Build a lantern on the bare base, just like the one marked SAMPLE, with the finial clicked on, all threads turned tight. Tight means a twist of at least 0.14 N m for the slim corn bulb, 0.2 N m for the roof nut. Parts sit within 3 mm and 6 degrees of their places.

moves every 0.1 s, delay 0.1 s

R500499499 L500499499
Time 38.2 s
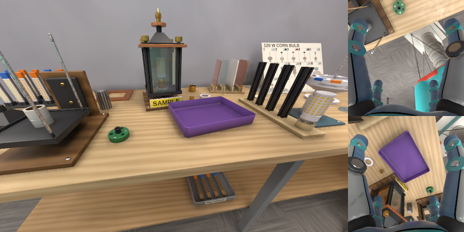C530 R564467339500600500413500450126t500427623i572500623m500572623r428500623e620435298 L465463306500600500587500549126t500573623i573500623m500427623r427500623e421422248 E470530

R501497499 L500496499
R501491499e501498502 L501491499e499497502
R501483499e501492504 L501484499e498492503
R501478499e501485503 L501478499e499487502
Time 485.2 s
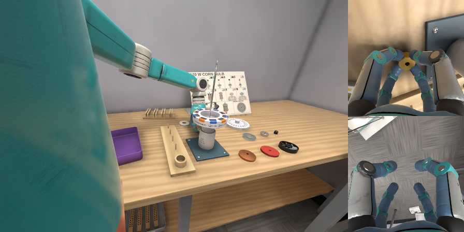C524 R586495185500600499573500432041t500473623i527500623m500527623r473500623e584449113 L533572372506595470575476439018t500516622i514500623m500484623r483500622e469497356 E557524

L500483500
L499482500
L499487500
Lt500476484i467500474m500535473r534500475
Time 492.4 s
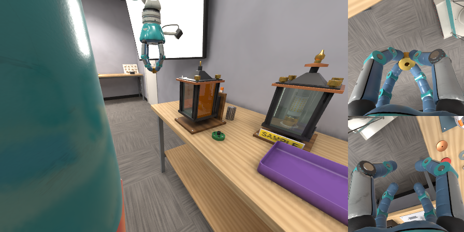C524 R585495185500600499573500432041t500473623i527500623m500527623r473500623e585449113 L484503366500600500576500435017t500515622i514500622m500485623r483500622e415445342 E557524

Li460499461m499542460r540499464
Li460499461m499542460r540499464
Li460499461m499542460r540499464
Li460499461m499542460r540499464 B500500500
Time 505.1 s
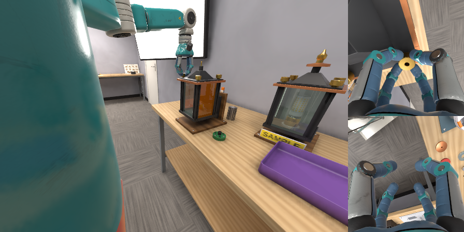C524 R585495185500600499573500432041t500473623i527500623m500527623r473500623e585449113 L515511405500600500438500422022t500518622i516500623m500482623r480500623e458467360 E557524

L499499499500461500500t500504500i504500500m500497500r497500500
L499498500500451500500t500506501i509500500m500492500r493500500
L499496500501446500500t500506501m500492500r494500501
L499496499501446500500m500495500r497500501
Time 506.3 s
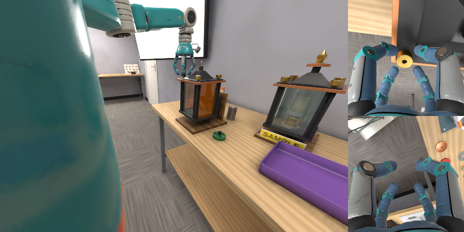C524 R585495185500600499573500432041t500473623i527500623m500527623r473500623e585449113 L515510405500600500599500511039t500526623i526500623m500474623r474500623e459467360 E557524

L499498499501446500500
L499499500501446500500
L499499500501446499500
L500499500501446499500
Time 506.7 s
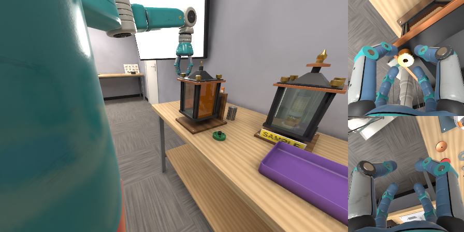C524 R585495185500600499573500432041t500473623i527500623m500527623r473500623e585449113 L515510405500600500560500580039t500526623i526500623m500474623r473500624e458467360 E557524

L499498500500446500500
L499498499500446500500t500496500i497500501m500504500r505500500
L500499499501446500500t500495500i496500501m500505500r506500500
L500500500501447500500i496500500m500505500r506500500
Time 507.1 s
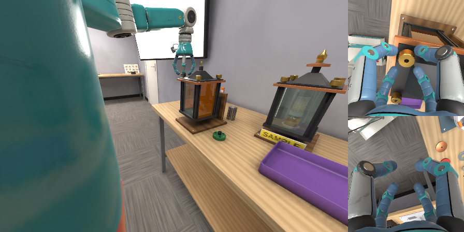C524 R585495185500600499573500432041t500473623i527500623m500527623r473500623e585449113 L515510405500600500482500598033t500523623i524500624m500476623r476500624e458467360 E557524

L500501500500446499500t500495500i494500500m500505500r506500500
L499500500500447499500t500495500i494500500m500505500r506500500
L499499499500455500500t500495500i495500500m500505500r506500500
L499499499500466500500t500501500i494500500m500505500r506500500
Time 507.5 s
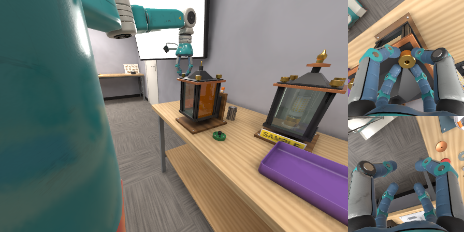C524 R585495185500600499573500432041t500473623i527500623m500527623r473500623e585449113 L515510405500600500419500558024t500519624i518500624m500482623r482500624e459468360 E557524

L500499499500481500500i494500500m500506500r502500499
Li498500499
L499499499500499500500t500493498i492500496m500506497r511500495
Lt500484493i480500488m500518489r524500488
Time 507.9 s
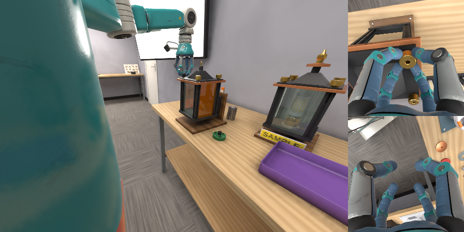C524 R585495185500600499573500432041t500473623i527500623m500527623r473500623e585449113 L515510405500600500410500544021t500520623i516500624m500485624r481500624e459468360 E557524

Lt500480490i474500483m500524483r530500482
L499498500500502500500t500482490i475500484m500524484
L499498499500513500500m500523485
L498498499500526500500
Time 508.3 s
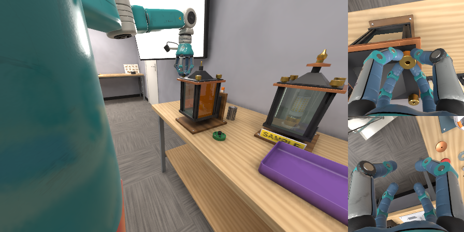C524 R585495185500600499573500432041t500473623i527500623m500527623r473500623e585449113 L515511405500600500414500551018t500518623i515500623m500486622r483500624e459468360 E557524

L499498500500538500500
L499498500500547500500
L499498500500550500500
L500498500500551500500m500522486
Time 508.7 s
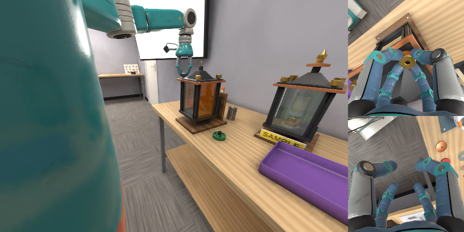C524 R585495185500600499573500432041t500473623i527500623m500527623r473500623e585449113 L515511405500600500455500589018t500518623i515500623m500486622r483500624e458468360 E557524

L500498500499551500500t500480489i472500482m500525483r531500480
L500498500499551500500t500478487i470500479m500528480r534500477
L501498500500551500500t500476485i467500475m500531477r536500473
L501498499500551500500
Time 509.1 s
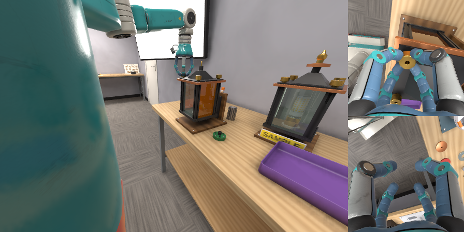C524 R585495185500600499573500432041t500473623i527500623m500527623r473500623e585449113 L515511405500600500539500592018t500518623i515500623m500486622r484500624e458468360 E557524

L501498499500551500500i467499475r536499473
L502498499499551500500i467499475r536499473
L502498499499551500500
L502498498499550500500
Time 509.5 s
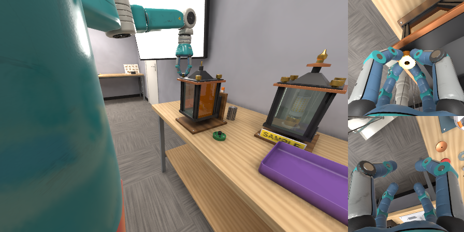C524 R585495185500600499573500432041t500473623i527500623m500527623r473500623e585449113 L515511406500600500592500539018t500517623i515500623m500486622r484500624e459468360 E557524

L502498498500551500500
L502498498500551500500
L502498497499551500500
L502498497499551500500
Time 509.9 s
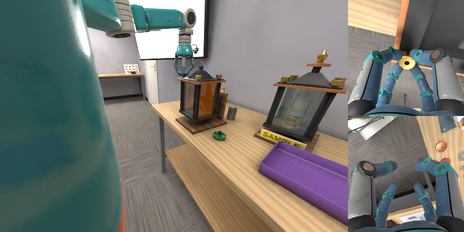C524 R585495185500600499573500432041t500473623i527500623m500527623r473500623e585449113 L515511406500600501593501463018t500517623i515500623m500486623r484500624e458467360 E557524

L501498497499551500500i467499476m501531477r536499473
L501498496499551500500i467499475m501531477r536499473
L501498496499552500500i467499476m501531477r536499473
L501498496499551500500i467498476m501531477r536498473
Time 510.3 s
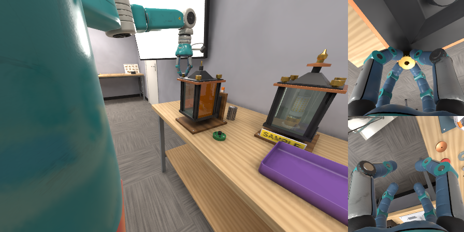C524 R585495185500600499573500432041t500473623i527500623m500527623r473500623e585449113 L515511406500600501540500409018t500517622i515500623m500486623r484500624e458467360 E557524

L500498496499551500500i467498475m501531477r536498473
L500498496499550501500t500482490i474499483m501525484r529499481
L500498496499542501500t500494497i490499496m500509496r511499495
L499498496499530500500t500501500i501500500m500499500r499500500
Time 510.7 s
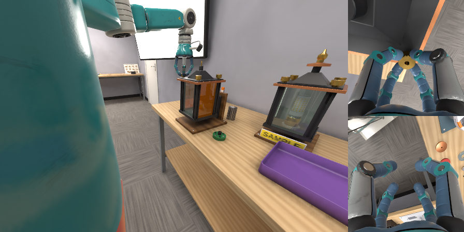C524 R585495185500600499573500432041t500473623i527500623m500527623r473500623e585449113 L515511406500600501476501403018t500517623i515500623m500486623r483500624e458467360 E557524

L499498497499505500500t500502500i502500500m500498500r498500500
L499498497500481500500t500503500i503500500m500498500r498500500
L499498498500463500500t500504500i504500499m500498499r497500499
L498498499500453500500t500507500i509500500m500492499r491500499
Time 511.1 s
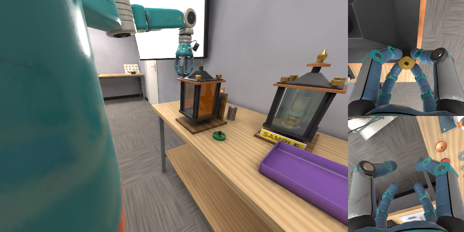C524 R585495185500600499573500432041t500473623i527500623m500527623r473500623e585449113 L515510405500600500489500401026t500521623i518500623m500481624r480500624e458467360 E557524

L499497500500449500500t500505500m500491499r492500499
L499497500501449500500r495500499
L500498500501450500500m500497500r499500500
L499499500500450500500
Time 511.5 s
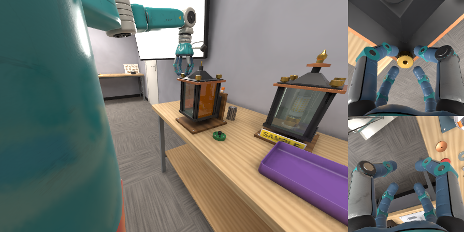C524 R585495185500600499573500432041t500473623i527500623m500527623r473500623e585449113 L515510405500600500562500421039t500525623i526500623m500473623r473500623e459467360 E557524

L499499499500449499500t500501500m500501500
L499498499501449499500
L499498500501449500500
L500499500501450500500
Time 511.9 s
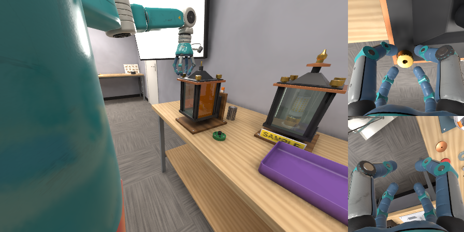C524 R585495185500600499573500432041t500473623i527500623m500527623r473500623e585449113 L515510405500600500599500488039t500526623i526500623m500474623r474500623e458467360 E557524

L500499500500450500500
L499499500500450500500
L499499499501449500500
L499499499501449500500
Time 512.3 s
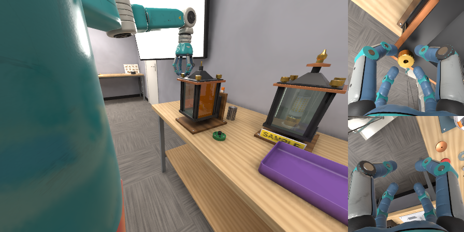C524 R585495185500600499573500432041t500473623i527500623m500527623r473500623e585449113 L515510405500600500580500560039t500526623i526500623m500474623r474500623e459467360 E557524

L499498500501450499500
L500498500501449499500
L500499500500449500500
L500499499500449500500t500497501i495500500m500503501r505500500
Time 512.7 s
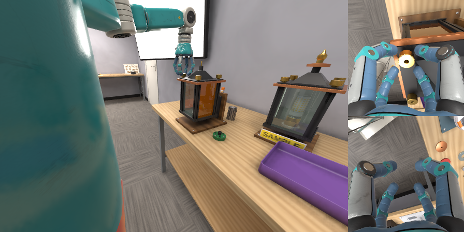C524 R585495185500600499573500432041t500473623i527500623m500527623r473500623e585449113 L515510405500600500524500597039t500526623i526500623m500474623r474500623e459468360 E557524

L500499499500450500500t500496501m500504501
L499500500500449500500t500496500i495500500m500505500r506500500
L499500500501449500500t500494500i494500500m500506500r506500500
L499500500501451500500t500494500i494500500m500506500r506500500
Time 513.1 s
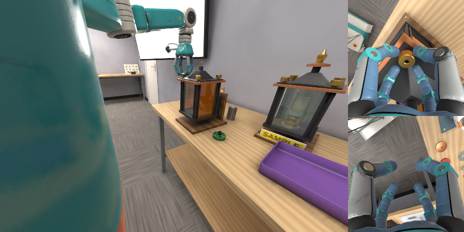C524 R585495185500600499573500432041t500473623i527500623m500527623r473500623e585449113 L515510405500600500449500586032t500522623i521500623m500477623r479500623e459468360 E557524

L499499500500458500500t500495500i494500500m500506500r506500500
L499499500500470500500t500494500i494500500m500506500r506500500
L500499499500495500500t500499499i499500499r501500499
L499499499500520500500t500490495i485500492m500514493r515500492
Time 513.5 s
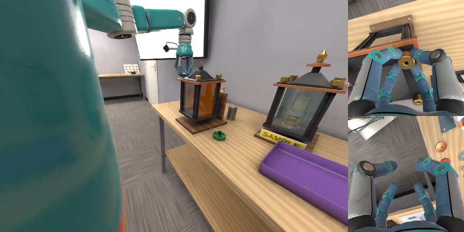C524 R585495185500600499573500432041t500473623i527500623m500527623r473500623e585449113 L515510406500600500414500551022t500518624i517500624m500482624r482500625e459468360 E557524

L499499499500537500500t500481489i474500483m500526483r528500482
L499499500500546500500t500475484i467500476m500533475r535500474
L500498500499550500500r534500475
L500498499499551500500t500477485m500531477
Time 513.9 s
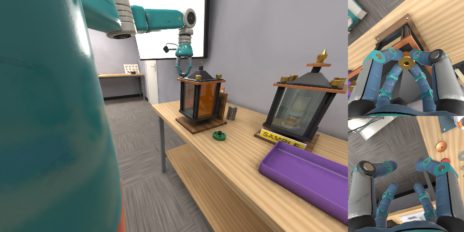C524 R585495185500600499573500432041t500473623i527500623m500527623r473500623e585449113 L515511406500600500455500589018t500516623i515500622m500485623r484500623e459468360 E557524

L500498499500551500500r533500476
L500498499500551500500
L500498499500550500500
L500498499499550500500
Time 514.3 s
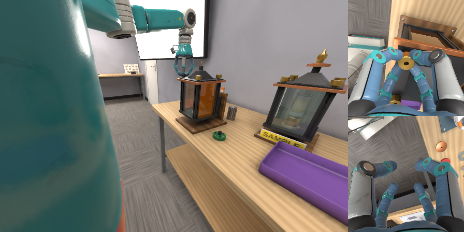C524 R585495185500600499573500432041t500473623i527500623m500527623r473500623e585449113 L515511406500600500530500595018t500516623i515500623m500485623r484500623e458468360 E557524

L500498499499551500500
L500498499500551500500
L500497498500551500500
L500498498499551500500
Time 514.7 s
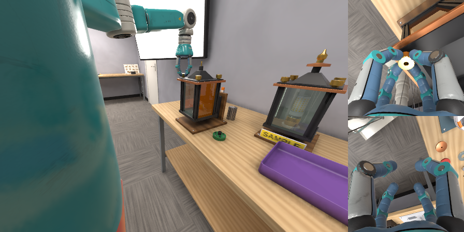C524 R585495185500600499573500432041t500473623i527500623m500527623r473500623e585449113 L515511406500600500592500538018t500516623i515500623m500485623r484500623e458468360 E557524

L500498498499551500500
L499497498500551500500
L499498498500551500500
L499498498499550501500
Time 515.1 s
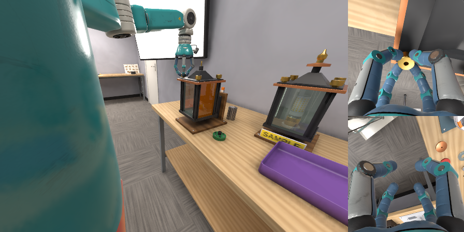C524 R585495185500600499573500432041t500473623i527500623m500527623r473500623e585449113 L515511406500600501593500463018t500516622i515500623m500484623r484500623e458468360 E557524

L499498498499551501500
L499498498499551500500
L499498498499551500500
L499498498500551500500
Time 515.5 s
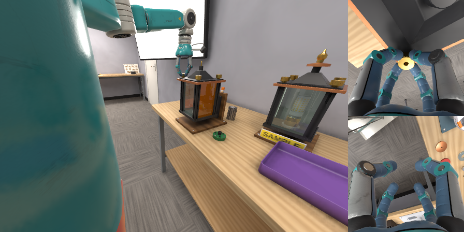C524 R585495185500600499573500432041t500473623i527500623m500527623r473500623e585449113 L515511406500600500540500408018t500516622i515500622m500484623r484500623e458468360 E557524

L499498499500550500500
L499497499499549501500t500483490i475501484m500525483r526501483
L499498499500542501500t500494497i491500496m500510496r510500496
L499498499500532500500t500501500i501500500m500499500r499500500
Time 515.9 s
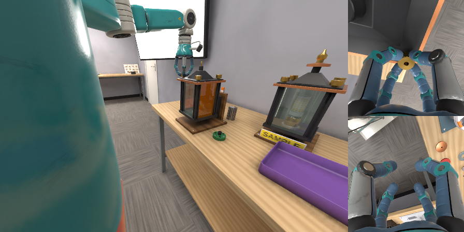C524 R585495185500600499573500432041t500473623i527500623m500527623r473500623e585449113 L515511406500600500476500403018t500516623i515500623m500484623r483500623e458467360 E557524

L498498499500518500500t500502500i502500500m500498500r498500500
Lt500503500i503500500m500497500r497500500
Lt500504499i503500499m500497499r497500499
Lt500507500i509500500m500491499r493500500
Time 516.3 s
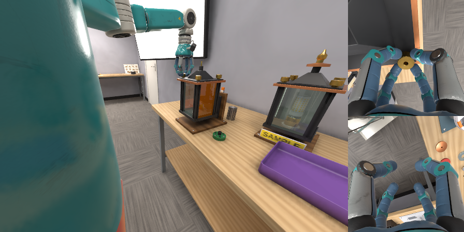C524 R585495185500600499573500432041t500473623i527500623m500527623r473500623e585449113 L515511405500600500455500411026t500520623i519500623m500481623r480500623e458467360 E557524

Lm500493500
Lt500504501i506500501r495500500
L500498500500495500500
L500498500500484500500t500501500
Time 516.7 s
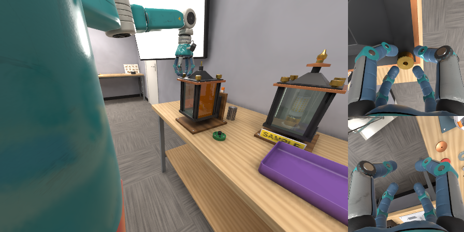C524 R585495185500600499573500432041t500473623i527500623m500527623r473500623e585449113 L515511406500600500456500410037t500525623i526500623m500474623r475500623e458467360 E557524

L500499499500471500500
L499498499500459500500
L499498499500452499500
L500497500501450499500
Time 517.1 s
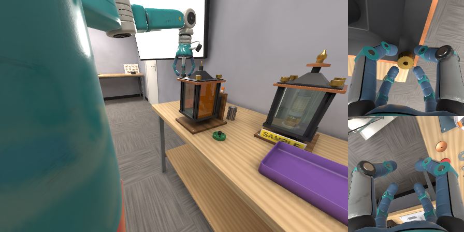C524 R585495185500600499573500432041t500473623i527500623m500527623r473500623e585449113 L515510405500600500514500401038t500526623i526500623m500474623r474500623e458467360 E557524

L499497500501449500500
L499498500500449500500
L499499500500450500500
L500499499501449500500
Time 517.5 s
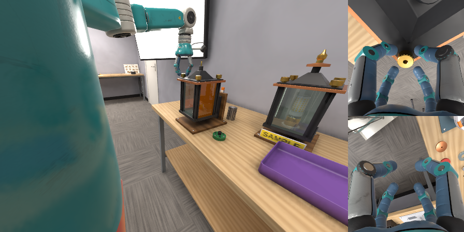C524 R585495185500600499573500432041t500473623i527500623m500527623r473500623e585449113 L515510406500600500573500432038t500526623i526500623m500474623r474500623e459467360 E557524

L500498499501449500500
L499498500501450500500
L500499500501450500500
L500499500501449499500
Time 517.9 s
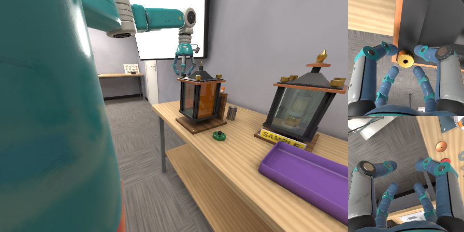C524 R585495185500600499573500432041t500473623i527500623m500527623r473500623e585449113 L515510406500600500600500503038t500526623i526500623m500474623r474500623e459467360 E557524

L499499500500450499500
L499499499500450500500
L500499499500449500500
L500498500501449500500
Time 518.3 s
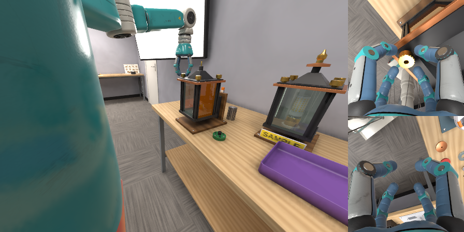C524 R585495185500600499573500432041t500473623i527500623m500527623r473500623e585449113 L515510405500600500562500578038t500526623i526500623m500474623r474500623e459468360 E557524

L499498500501449500500
L499498499501449500500
L499499500500449500500t500496500i494500500m500505500r505500500
L499500500500450500500
